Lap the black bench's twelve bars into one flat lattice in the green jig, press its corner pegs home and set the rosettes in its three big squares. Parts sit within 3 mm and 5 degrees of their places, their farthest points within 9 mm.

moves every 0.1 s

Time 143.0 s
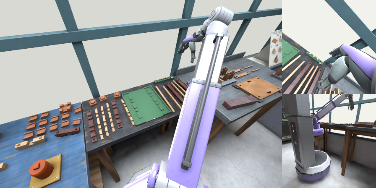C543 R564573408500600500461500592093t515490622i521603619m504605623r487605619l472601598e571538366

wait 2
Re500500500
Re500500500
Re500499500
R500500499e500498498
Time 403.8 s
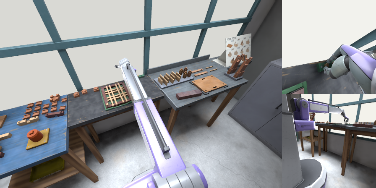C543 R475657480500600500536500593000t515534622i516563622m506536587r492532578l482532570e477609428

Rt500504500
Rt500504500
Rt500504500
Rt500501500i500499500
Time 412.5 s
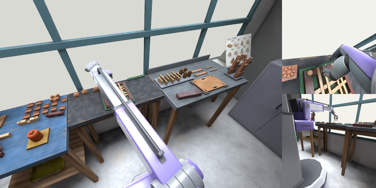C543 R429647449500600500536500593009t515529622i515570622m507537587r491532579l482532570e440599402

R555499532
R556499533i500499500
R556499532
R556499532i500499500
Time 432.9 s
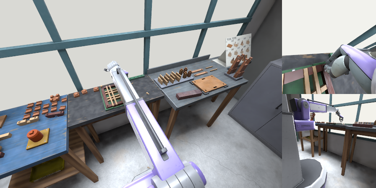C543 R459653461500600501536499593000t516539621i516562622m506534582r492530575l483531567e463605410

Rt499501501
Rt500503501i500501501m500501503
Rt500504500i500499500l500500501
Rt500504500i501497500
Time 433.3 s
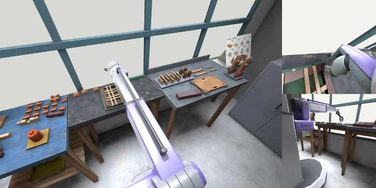C543 R459653461501600500536500593000t515540622i516564623m506536586r492532579l482532571e463605411

Ri501496499
Ri501495499
hold
Rt499503499i499504501
hold
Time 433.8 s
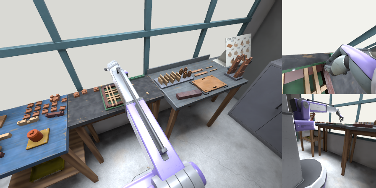C543 R459653461501600500536500593000t516541623i516561622m506537587r492532579l482532571e463605411

Ri499503500
Ri500498499
Ri500498500
Rt499501500i499503501
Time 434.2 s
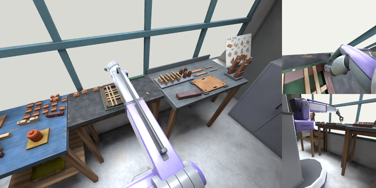C543 R459653461501600500536500593000t516541623i516562622m506537587r492532579l482532571e463605411

Rt499501499
Ri500499500
Ri501496499
Rt500501499i501495499
Rt499500500
Ri499504501
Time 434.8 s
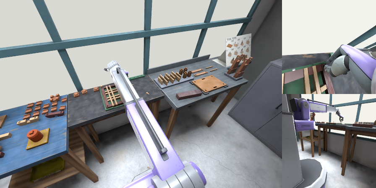C543 R459653461501600500536500593000t515540622i516560622m506537587r492532579l482532571e463605411

Rt499500500
Ri500503501
Ri500498500
Ri501496499
Ri501495499
hold
Ri499504501
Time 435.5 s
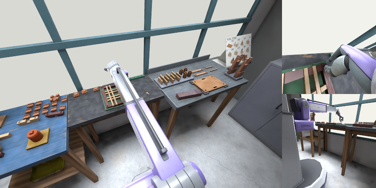C543 R459653461501600500536500593000t515539622i517559622m506537587r492532579l482532571e463605411

hold
Ri499503501
Ri500498500
Ri501496499
Ri501495499
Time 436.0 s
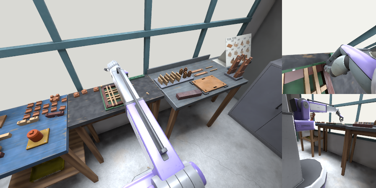C543 R459653461501600500536500593000t515539622i516561622m506537587r492532579l482532571e463605411

R501498499
R501492499i499504501
R504487498t500492500
R518489490500503500500t500489499i499508501
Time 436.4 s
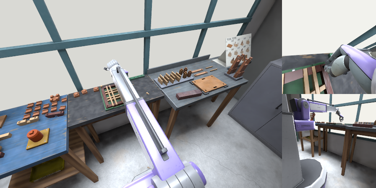C543 R460650460501600500536500593000t515538622i516562622m506536587r492532579l482532571e464603410

R535494479500507500500t500490500
R549497471500509500500
R556499468500510500500t500498500
R559500466500511500500
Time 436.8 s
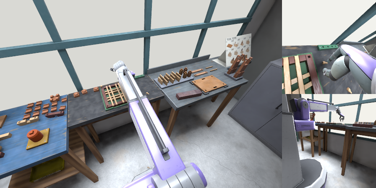C543 R474649452500600500545499589008t515529622i515567623m506536587r492532579l482532571e477602401

R559499466499511500500
R559499466499511500500
R557499467500511500500
R555499468500510500500
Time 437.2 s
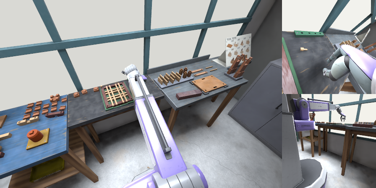C543 R497649438500600500558500582008t515528622i515567623m506536587r492532579l482532571e494603388

R551499471499510500500
R539499478499508499500
R527499485500505499500
R514499492500502499500
